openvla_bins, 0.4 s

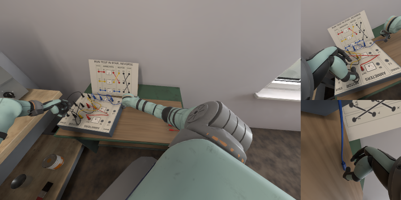R -84 35 839, 42 58 69, -4 -75 66, 11, tips 14 23 91, 14 57 92, 5 36 62. L -426 62 525, 33 61 72, 4 75 -66, 11, tips 14 -22 90, 14 -57 92, 6 -36 62. Base. Head -46 46. Camera 698, 5 -66 -75

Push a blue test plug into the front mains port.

132 139 141 128 118 128 36 128 128 128 128 128 128 128 128 128 128 128 128 128 128 128 36 128 128 128 128 128 128 128 128 128 128 128 128 128 128
